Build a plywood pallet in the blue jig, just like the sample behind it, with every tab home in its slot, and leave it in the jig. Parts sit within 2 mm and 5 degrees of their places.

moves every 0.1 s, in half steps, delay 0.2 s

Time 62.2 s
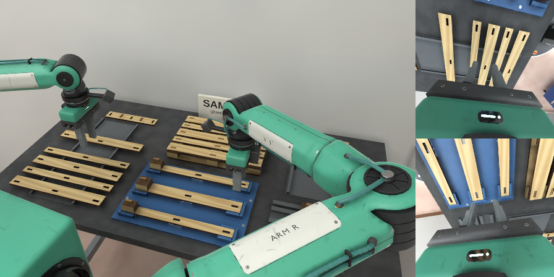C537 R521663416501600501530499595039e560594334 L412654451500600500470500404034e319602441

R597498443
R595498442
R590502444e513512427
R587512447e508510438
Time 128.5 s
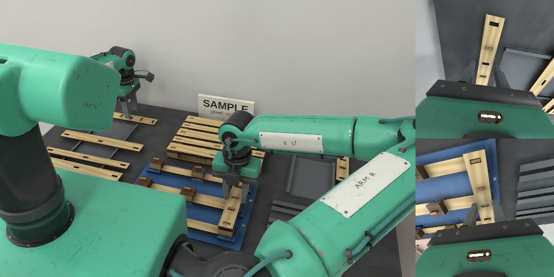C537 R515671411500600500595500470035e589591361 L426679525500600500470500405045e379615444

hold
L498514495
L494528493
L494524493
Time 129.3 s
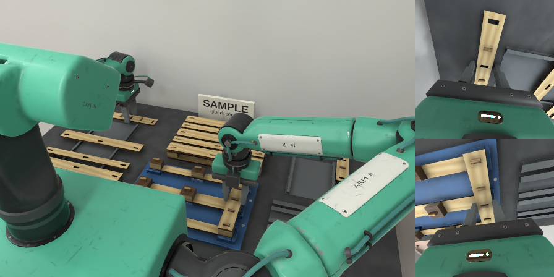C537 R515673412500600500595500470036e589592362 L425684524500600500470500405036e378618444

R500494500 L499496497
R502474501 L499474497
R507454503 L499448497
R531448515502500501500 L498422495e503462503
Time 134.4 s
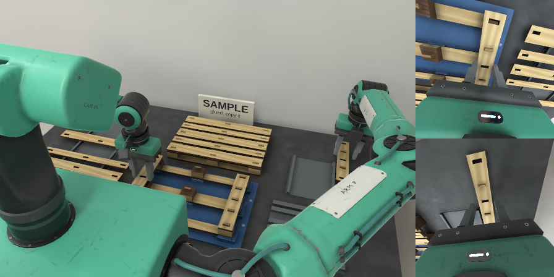C537 R604677462492600503595508469045e586608370 L452671431499600500405500530035e360610441

L498514499
L499512497
hold
L499504497
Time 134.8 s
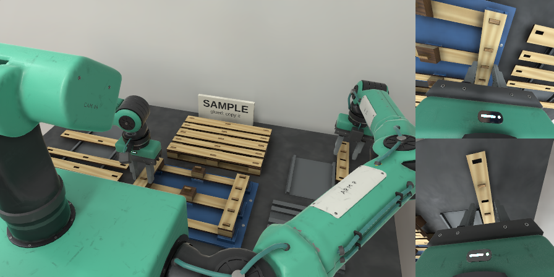C537 R604677462492600503595508469045e586608370 L452673431500600500405499530035e360611441

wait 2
R496514498499500497500
R496530498498500495500
R498528499
R498512499501500498460 L499504497498500499510
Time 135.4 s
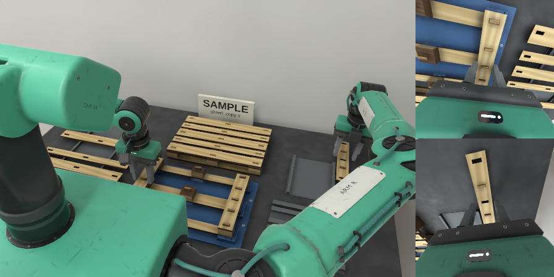C537 R603680462493600502595507469045e585608370 L452673431500600501405499530035e360611441

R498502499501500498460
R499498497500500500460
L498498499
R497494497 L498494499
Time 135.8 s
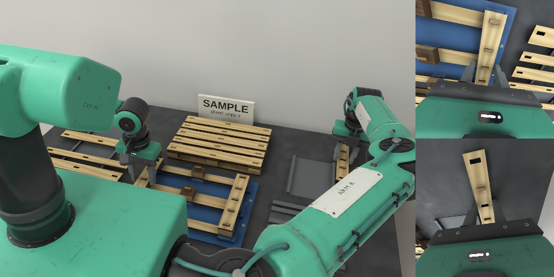C537 R603683462495600502595505469035e585610371 L452674431500600500405500530045e360612441

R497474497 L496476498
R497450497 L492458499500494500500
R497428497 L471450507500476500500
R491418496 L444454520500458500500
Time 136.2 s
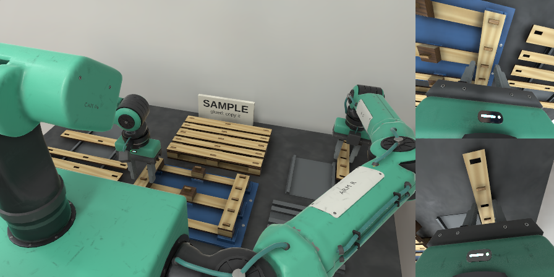C537 R603679462494600502595506469036e585609371 L452671431500600500404500529045e359611441

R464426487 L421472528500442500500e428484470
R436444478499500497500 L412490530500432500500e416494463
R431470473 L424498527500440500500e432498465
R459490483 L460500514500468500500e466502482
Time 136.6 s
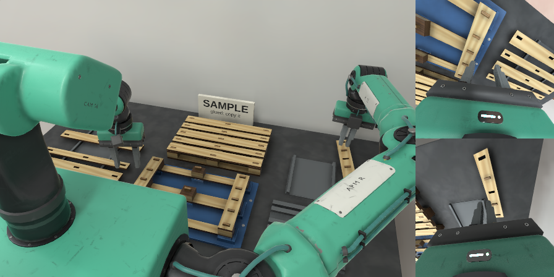C537 R598664460495600502595506469000e587601367 L439663436500600500400500494045e348606437

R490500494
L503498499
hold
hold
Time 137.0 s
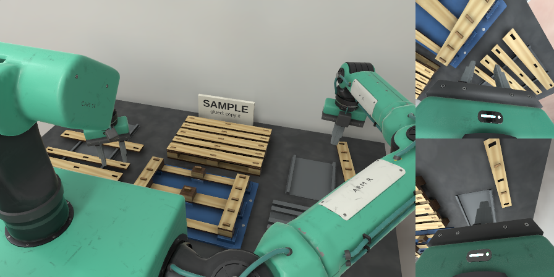C537 R591662458496600502595505469000e589598363 L432663439500600500404500474045e338606432

R499498497 L494498498500498500500
R513506501501496498500 L481502505500484500500
R528516505500490496540 L459508515500468500500
R544526509499484493540 L434512524500450500500
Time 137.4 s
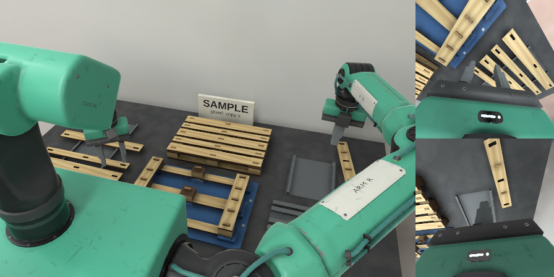C537 R592662458495600502595505469000e589598363 L431663438500600500404500472045e338606432

R554534511499480493540 L416514530500434500500
R548544509500482496524 L409516531500428500500
R534548508500488496500 L408516533500428500500e439506449
R518542503500494496500 L413520533499430502500e447502450
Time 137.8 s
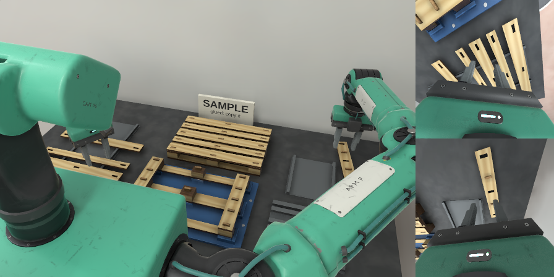C537 R602669460500600500598500481045e587602367 L416666444500600500424500435045e327609424

R506532500501496498500 L421526528501436503500
R502518496 L445532518502456501500
L472532510500478500500
L488522502500492500500
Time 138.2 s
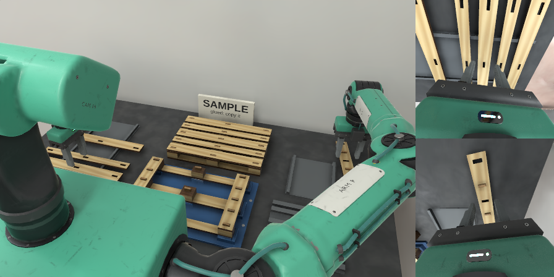C537 R605678461501600500599499486045e585607370 L398672451500600500464500407045e315610413

hold
hold
hold
hold
hold
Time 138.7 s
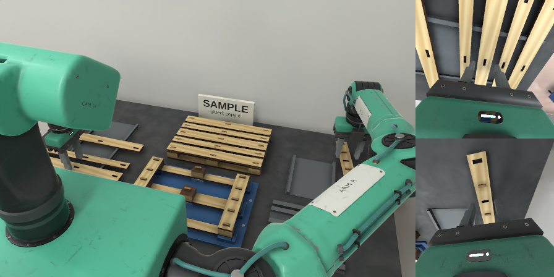C537 R605678461501600500599499486045e585607370 L396676452500600500469500405045e313612411

hold
L502498501
hold
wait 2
R501516498
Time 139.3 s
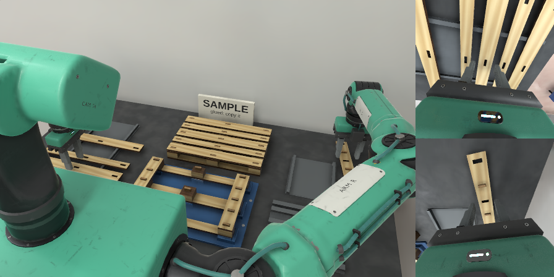C537 R605678461501600500599499486045e585607370 L396676453500600500469500405045e313612411

R503530499
R503526499
R501512498
hold
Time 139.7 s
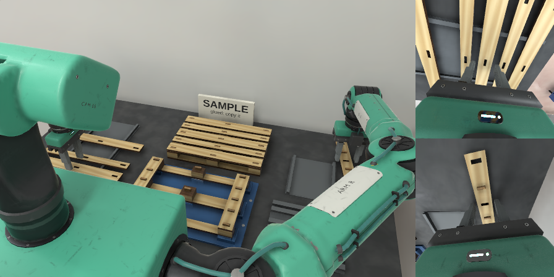C537 R606682461501600500599499486045e585609371 L396676453500600500469500405045e313612411

hold
hold
R499498497500500500460
R499498497500500500460
R499498497500500500463
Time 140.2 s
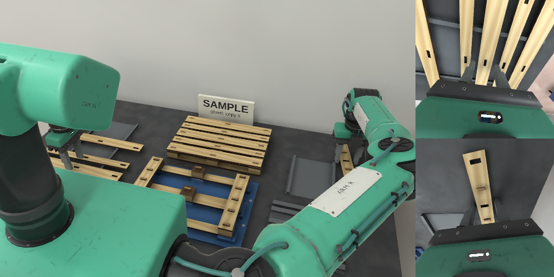C537 R606683461501600500599499486045e585610371 L396676452500600500469500405045e313612411

hold
R499486497
R499462497
R499438497
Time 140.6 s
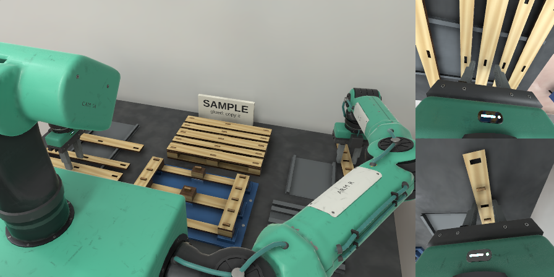C537 R606683461501600500599499486035e585610371 L396676452500600500469500405045e313612411

R499420497
R480420490500502500500
R451434482
R425458473500502500500
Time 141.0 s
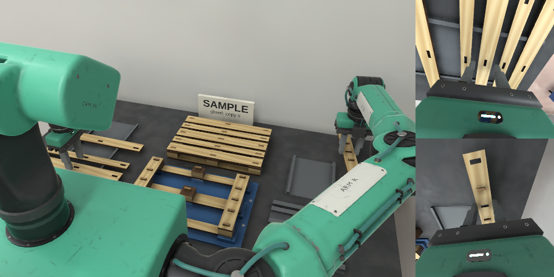C537 R606672461501600500599499486035e585605370 L396676452500600500469500405045e313612411

R406480465500504500500e516470472
R399494462500504500500e514480478
R394498463499504502500e509488484
R396500463499504502500e504490491
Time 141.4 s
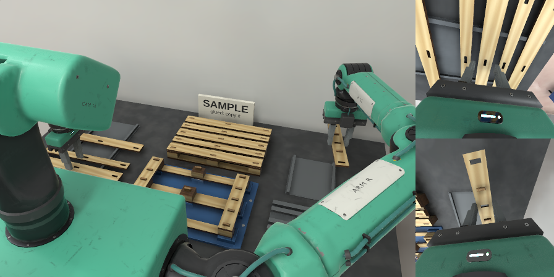C537 R591662456502600501599498484035e590597362 L396676452500600500469500405045e313612411

R396500463499504502500
R396500463499504502500 L501498498
R394500463499504502500
R394500464499504502500
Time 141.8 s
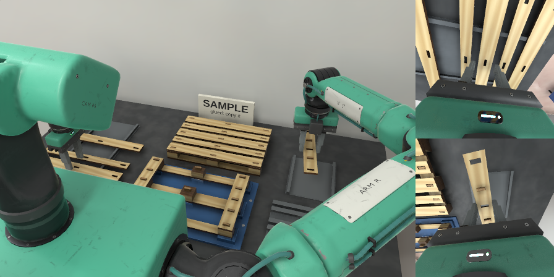C537 R568662449502600501598498481035e592594359 L396676453500600500469500405045e313612411

R395498465499504502500
R396498463500504500500e478482526
R396498463500504500500
R396500463499504502500
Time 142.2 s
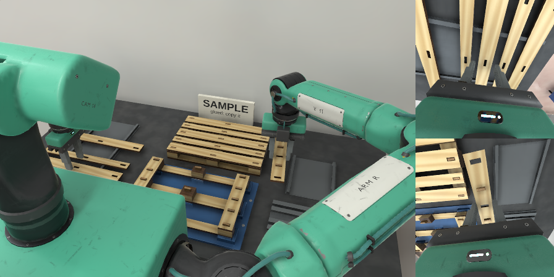C537 R545662442501600501598499478035e590592361 L396676452500600500469500405045e313612411

R398500464499504502500
R398500464500504500500
R396498463500504500500
R396498463499504502500
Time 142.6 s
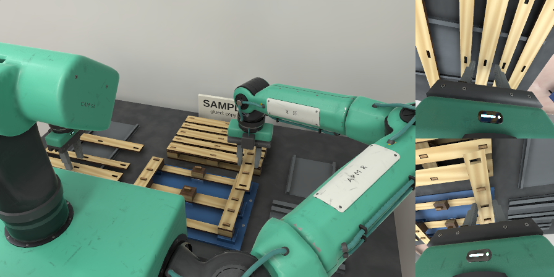C537 R523663434501600501597499475035e585589367 L396676452500600500469500405045e313612411

R398498464499504502500e450486547
R402502464500504500500
R408508466500504500500
R426518474
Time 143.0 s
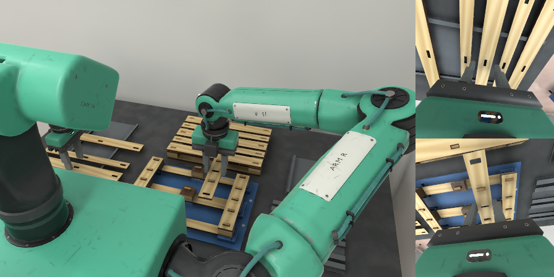C537 R500663427501600500596499472035e575586377 L396676453500600500469500405045e313612411

R459530483
R484528491
R497514497
hold
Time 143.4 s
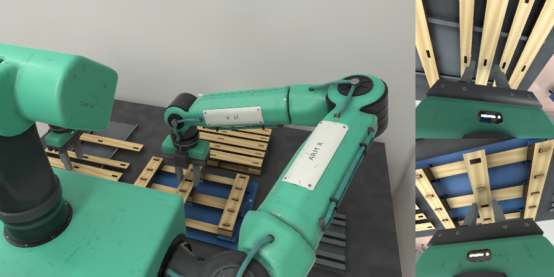C537 R484667422501600500595499470035e566586385 L396676453500600500469500405045e313612412

hold
hold
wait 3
R503500497
hold
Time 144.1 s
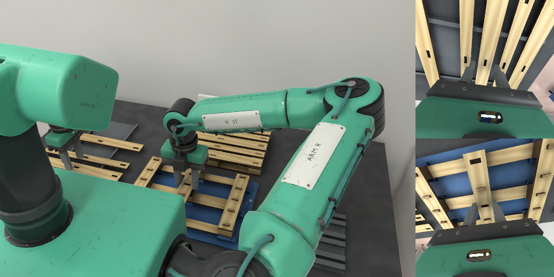C537 R483669422501600500595500470035e565588386 L396676453500600500469500405045e313612411

R503500497
hold
hold
hold
hold
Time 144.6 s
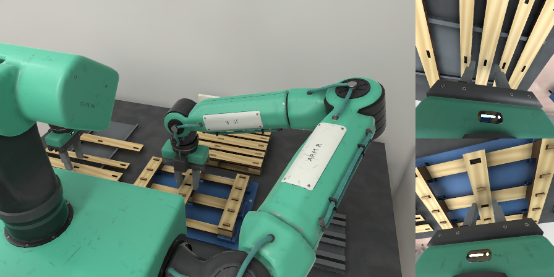C537 R484669422501600500595500470035e566588386 L396676453500600500469500405045e313612411

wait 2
R501500498502502501500
hold
R502502496
R502504496
R501504498
R501504498
